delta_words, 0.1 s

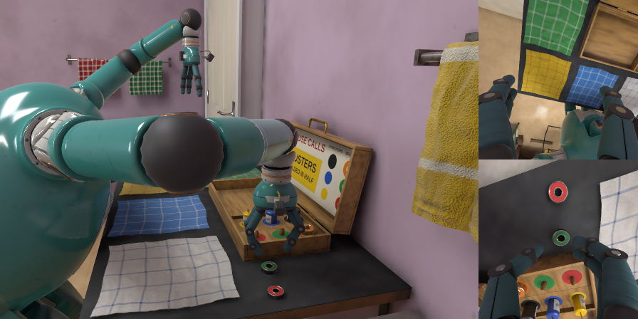R 78 354 634, 0 100 1, -100 0 -5, 45, tips 0 -32 146, 12 30 147, -12 31 147. L -165 66 1193, 0 100 0, 45 0 -89, 126, tips 0 75 145, 12 -74 147, -12 -74 147. Base. Camera 413, 0 25 97, 100 -2 0

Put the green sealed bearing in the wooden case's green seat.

R left 1 down 6 tipaway 0 open 1t500500500i500499500m500499500 L right 0 B500500500
